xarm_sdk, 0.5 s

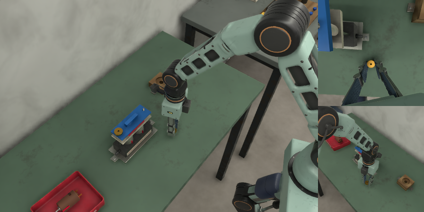R 481 -102 884, 0 0 -100, -4 -100 0, 25. Base. Camera 333 531 1841, 19 -59 -79, -95 -31 1
arm.set_servo_cartesian([480.6, -102.5, 884.5, -180.0, 0.2, -2.1])
arm.set_gripper_position(153)
base.move(0.0, 0.0, 0.0)

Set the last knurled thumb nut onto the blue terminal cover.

arm.set_servo_cartesian([481.8, -102.2, 922.0, -180.0, 0.2, -1.1])
arm.set_gripper_position(94)
base.move(-0.1, -0.1, 0.0)
